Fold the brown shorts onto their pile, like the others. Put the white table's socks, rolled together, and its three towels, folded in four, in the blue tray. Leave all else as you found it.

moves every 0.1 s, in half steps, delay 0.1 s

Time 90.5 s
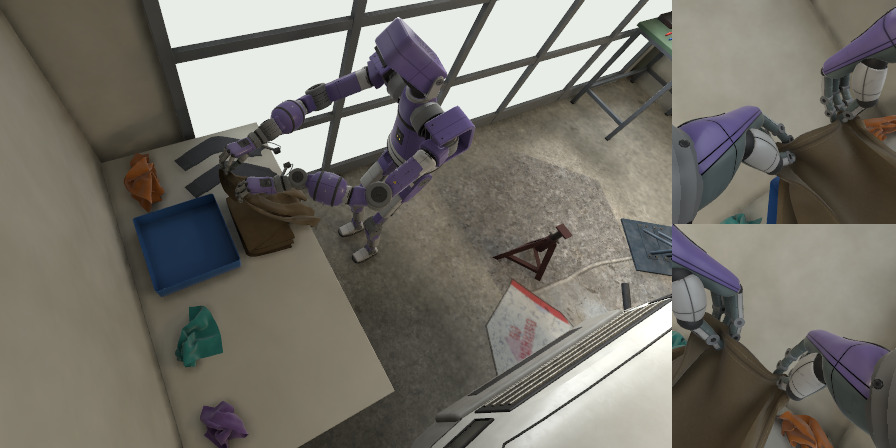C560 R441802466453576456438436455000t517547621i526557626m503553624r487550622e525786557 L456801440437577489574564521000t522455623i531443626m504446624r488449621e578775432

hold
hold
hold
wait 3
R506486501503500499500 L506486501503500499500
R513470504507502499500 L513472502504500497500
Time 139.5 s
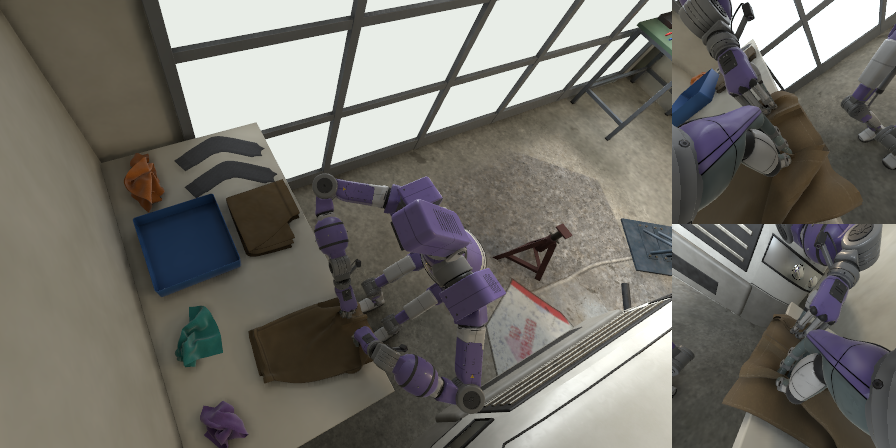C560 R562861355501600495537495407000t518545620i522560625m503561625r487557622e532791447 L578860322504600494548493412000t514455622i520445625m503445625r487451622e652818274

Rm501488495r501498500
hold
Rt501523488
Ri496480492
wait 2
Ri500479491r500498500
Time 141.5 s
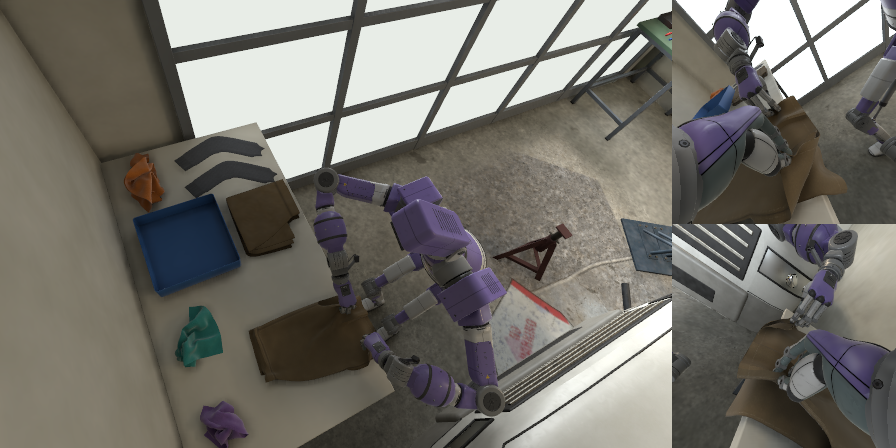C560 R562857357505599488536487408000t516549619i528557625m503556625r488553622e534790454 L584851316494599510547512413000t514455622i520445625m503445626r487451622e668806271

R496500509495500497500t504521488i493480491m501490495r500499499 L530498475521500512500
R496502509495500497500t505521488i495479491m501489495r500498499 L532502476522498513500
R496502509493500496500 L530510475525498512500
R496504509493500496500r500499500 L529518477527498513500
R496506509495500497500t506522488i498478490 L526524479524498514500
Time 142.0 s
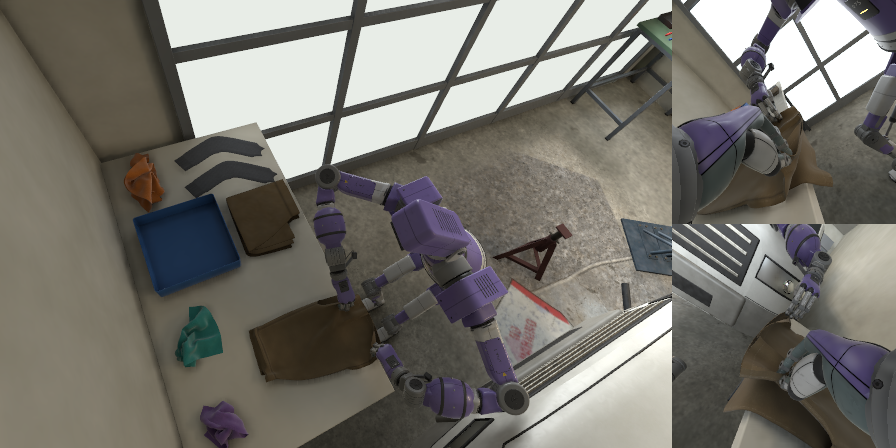C560 R561857359507598483536481408000t513550620i522558626m502556625r488551621e536791458 L591851311484595528545533417000t514455622i520445625m503445625r487451622e678796271

R496508507495500497500r500499500 L522528482521498512500
R497508505495500497500i498477490 L520530483519498512500
R499508506495500497500m503489495 L518530486520498510500
R499506506t506522487 L514526489516498508500
R498506504498500499500t504523487m502487494r500499500 L509518495509500504500
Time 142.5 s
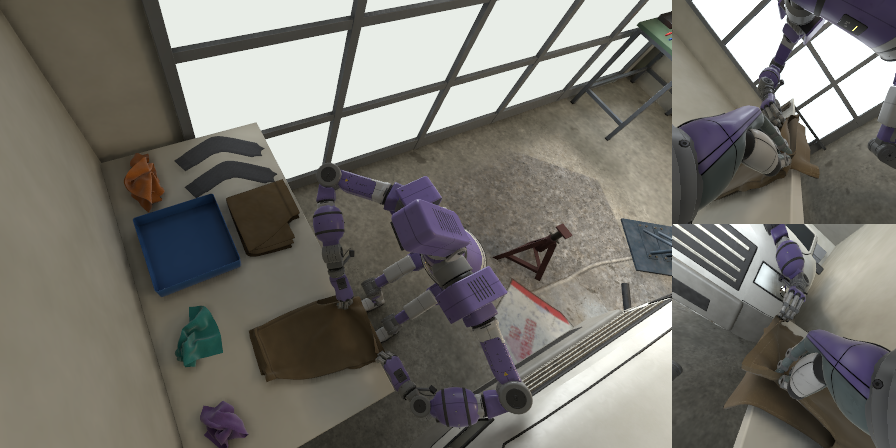C560 R560859360510597478535476410000t515550620i526558626m503557625r488551622e537793461 L597858307473585546542553427000t514455622i520445625m503445626r487451622e680796272

L505510498504500502500
R499502502m500487494
hold
hold
Rt504522487
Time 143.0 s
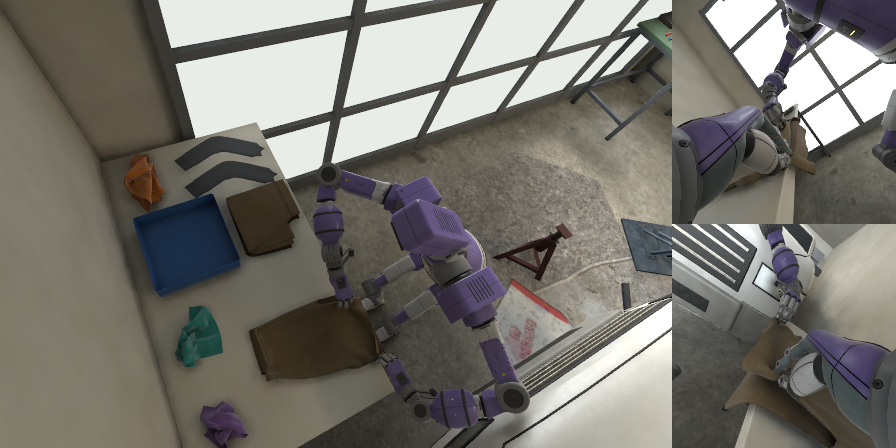C560 R560859361510597476535474410000t516550620i527557626m504557626r487551622e538794462 L598860306471582550541558429000t514455622i520445625m503445626r487451622e681798273

Rr500499500
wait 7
R499502502t503520489i492479491m501488494 L500500500t505474486i500519491m502510494r500499500
R499504502t501507497i493487495m501493497r500503500 L499502502t503487494i500510496m501505497r500496500
R498506504t500490503i493497498m501500499r500508500 Lt502504501i502500500m501499499r500492500
Rt500486504i495499499m501501499 L499504502t501509502i502497500m500498499r500492500
R499504502t501480504i497503499m501506499r500508499 Lt501514502i501493500m501494500r500492500
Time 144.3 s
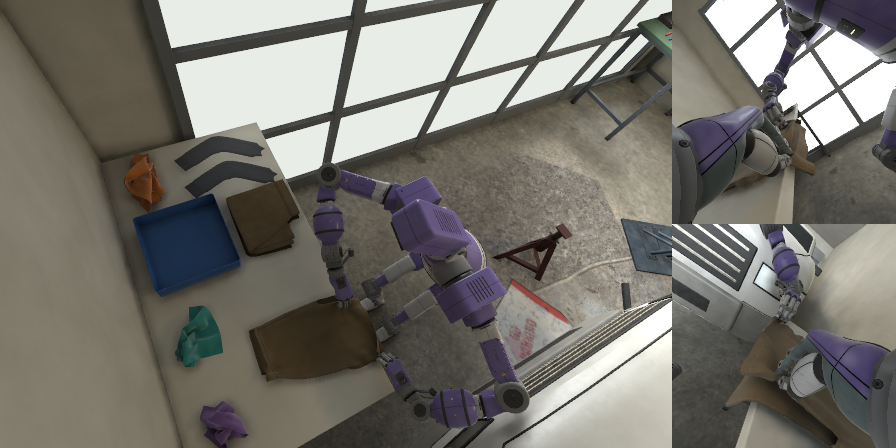C560 R560860361510597477535475410000t515542623i522557625m504557625r487557622e538794462 L598860307471582549541557429001t515459623i521443625m504443625r487444622e681799273

R499502502t501487502i498502500m500503500r500503500 Lt500510501i500496500m500497500r500497500
R498502504t500491500i499507500m500506500r500506500 L504500496t500508500i500494500m500494500r500494500
R496500507t500498500i500503500m500502500r500503500 L510498489t500502500i500498500m500498500r500496500
R496498512t499493500i501507500m500506500r500507500 L515496483t500505500i500494500m500494500r500493500
R493496514t499495500i500503500m500503500r500503500 L519496476t500502500i500497500m500497500r500497500
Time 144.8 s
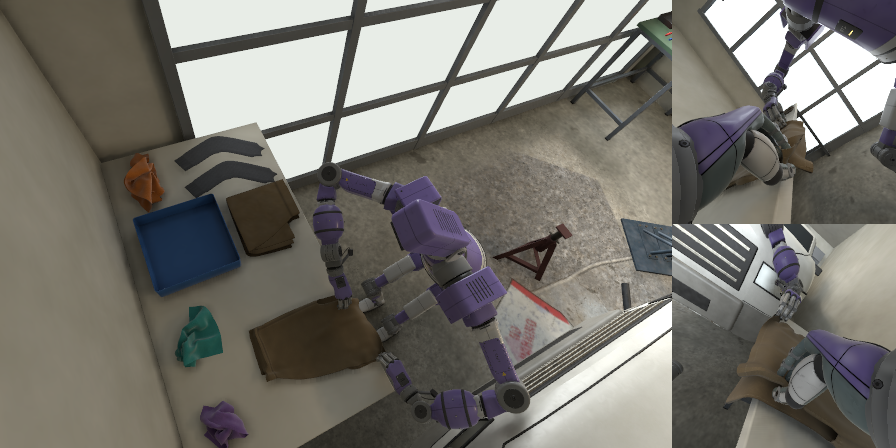C560 R559860362510597477535475410018t515530624i521563625m504563625r487563622e538795463 L599860305471582549541557429019t515470624i521436625m504436625r487436622e681798273

R490492515497506501500t500490500i500506500m500507500r500507500 L519490476496494498500t500506500i500494500m500494500r500494500
R488488514496510500500t500497500i500502500m500502500r500502500 L512484481495492497500t500502500i500498500m500498500r500498500e505458494
R492484512496508500500t500495500i500506500m500506500r500506500 L502484492497494496500t500507500i500493500m500494500r500494500e505478498
R495486506498506499500t500498500 L499488497499496497500t500505500i500494500r500495500e513502504
R495488502500506500500r500504500 L498488495498496499500i500495500e519508507
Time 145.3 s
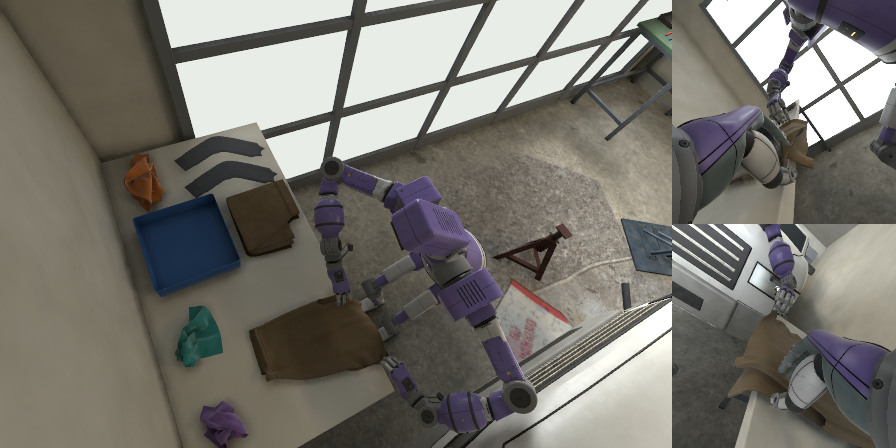C560 R557857366509596474530473409035t515521624i521571625m504571625r487572622e541793469 L601857301471584546545555430034t515477624i521427625m504429625r487428622e682790272

R495488502500506500500 L501488494498496499500i500499500e521506508
R496488504498504499500 L501486494498496499500i500501500e520510510
R494488504498504499500e503488508 L498484495496496498500i500502500
R494488504498504499500 L498486495498496499500i500502500
R496488503498506499500 L498488495498496499500i500502500
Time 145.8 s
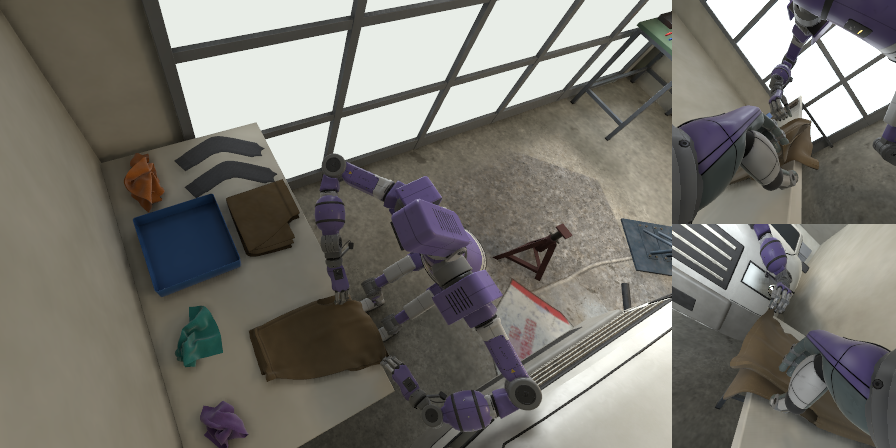C560 R555854366508596473526471408038t515520624i521573625m504573625r487574622e542791471 L601854299470585543549553430039t515480624i521425626m504427625r487426622e687793275

R496488503498506499500t500499500i500501500m500501500r500501500 L500488496498496499500t500502500i499500500m500498500r500499500
R490482506496510500500t500498500i500502500m500502500r500502500 L496482496496490498500r500498500
R479474510493518501500t500499500i500501500m500501500r500501500 L488474492497482496500r500499500
R474472512491526500500t500497500i500502500m500502500r500502500 L480470490498474499500t500502500i500498499m500498500r500498500
R472474511488528501500t500499500i500501500m500501500r500501500 L474474489501470503500t500501500i500499499r500499500
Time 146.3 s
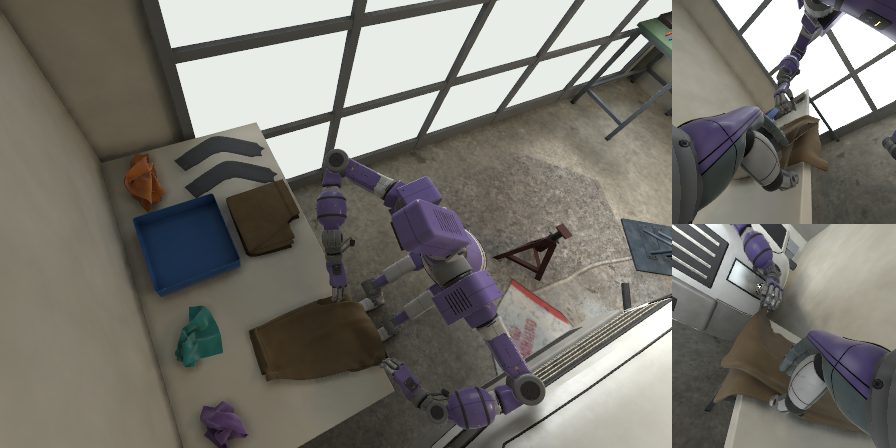C560 R552849368505595468516468407041t515519624i521575625m504575625r487575622e545789475 L599849297467587538556550434041t515482624i520425626m504425625r487424622e692796278

R469478509488530501500t500497500i500503500m500503500r500503500 L468478493502466505500t500502500i500497499m500498500r500498500
R470482507488530501500t500499500i500501500m500501500r500501500 L462480495504466506500
R466484506488530501500t500497500i500502500m500503500r500502500 L454482498504466504500t500503500i501497500m500498500r500497500
R462486504487530500500t500499500i500501500m500501500r500501500 L447486498504468504500t500502500i501498501r500498500
R459490502487530500500t501497500i500503500m500502500r500503500 L441490502502468505500t500502500i500498501m500498500r500498500e485502490
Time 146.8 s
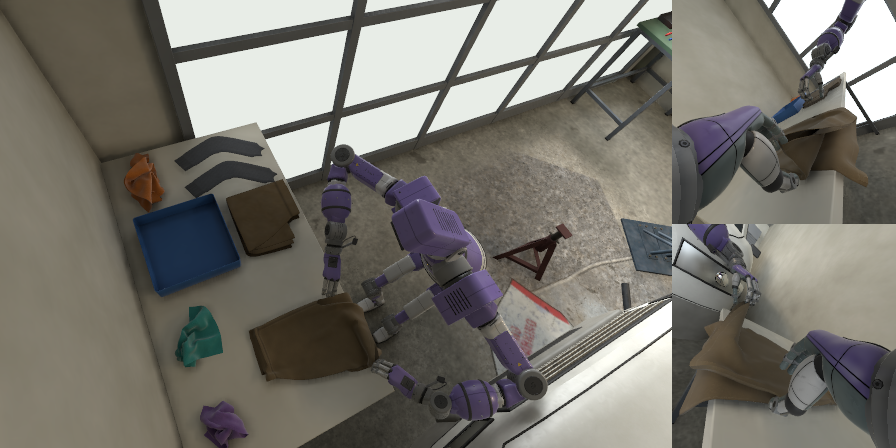C560 R544844369494591459491458410047t514516624i521578625m504578625r487578622e551792483 L589844296454584529571554455048t515484624i521421625m504422625r487421622e696799282

R459494502488530501500t501499500i500501500r500501500 L436492504502468505500e473498482
R464494500490524502500t500498500i500502500m500502500r500502500 L444494506502472505500t500502500r500498500
R473496500492518503500 L460498505501480503500m500499500r500499500
R485498499495510502500 L477500502
R496500500 L491500500499496502500
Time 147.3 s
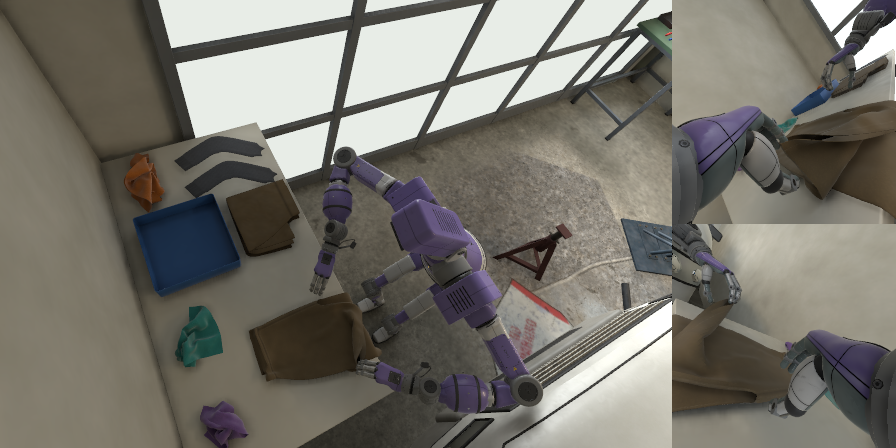C560 R534842369484587453473450418051t515514624i521580625m504580625r487581622e555799485 L575842296447582519578557473052t514487624i521419625m504420625r487419622e689796277

hold
hold
hold
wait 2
B498501500
B496501500
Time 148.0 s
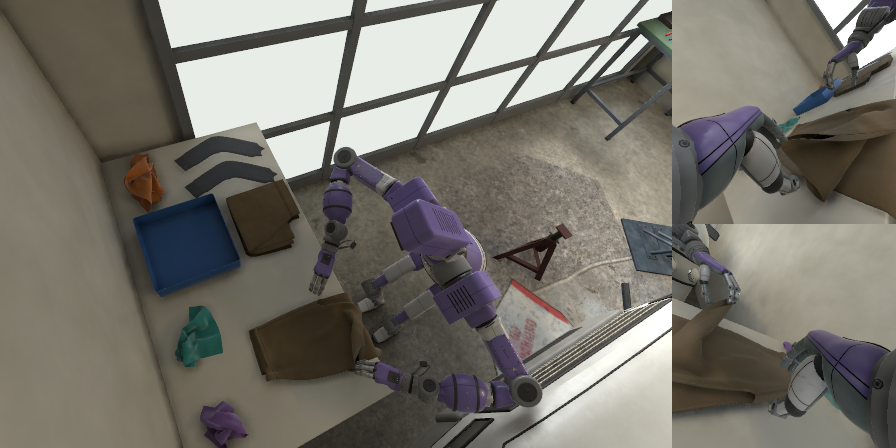C560 R534842369484587452473450418052t515514624i521580625m504580625r487581622e555799485 L575842296446582518578557474052t514487624i521419625m504420625r487419622e690796277

B495501500
B494501500
B493502500
B492503500
L502500501 B491503500
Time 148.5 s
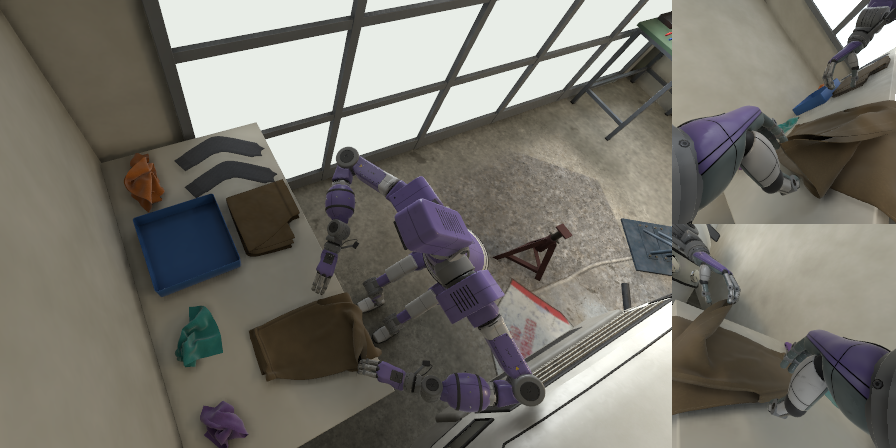C560 R537842370484586452473450418052t515514624i521580625m504580625r487581622e558799486 L578842297446582518578557474052t514487624i521419625m504420625r487419622e692796278

B490503500
B490503500
B490503500
B490503500
B490503500
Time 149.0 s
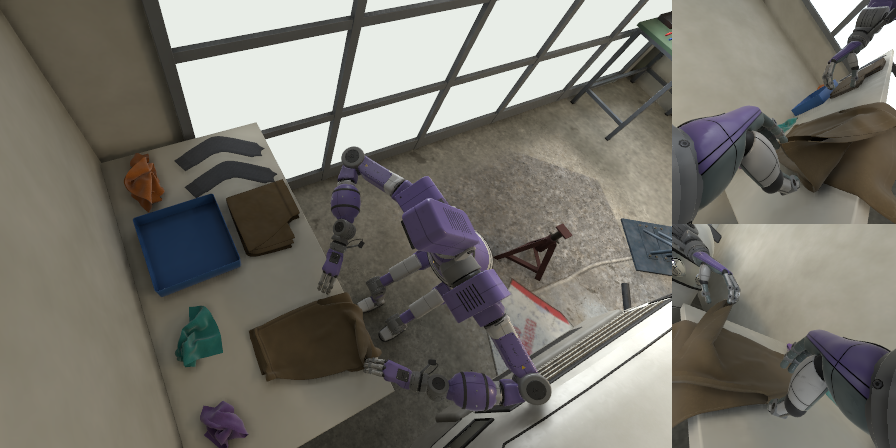C560 R543842371484586453473450418052t515514624i521580625m504580625r487581622e563799487 L583842298446582518578557474052t514487624i521419625m504420625r487419622e698796278

B490502500
B490502500
B491502500
B492503500
B493502500
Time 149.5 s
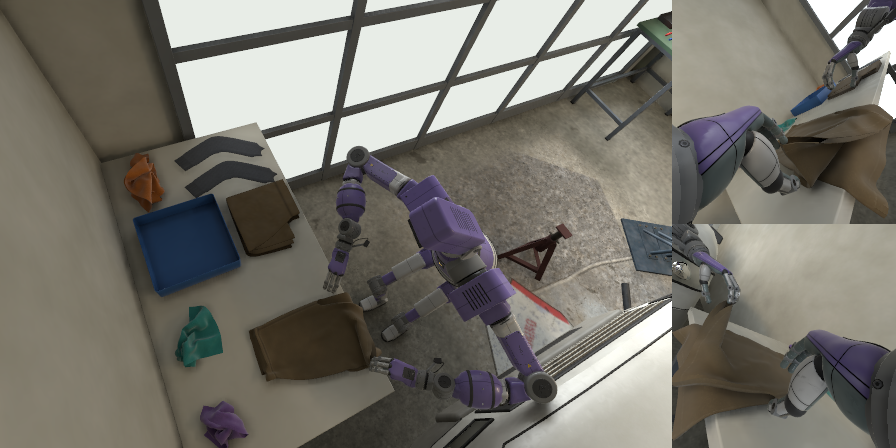C560 R548842372484586452473450418052t515514624i521580625m504580625r487581622e568799488 L588842299446582518578557474052t514487624i521419625m504420625r487419622e703796280

B495502500
B496501500
B497501500
hold
hold
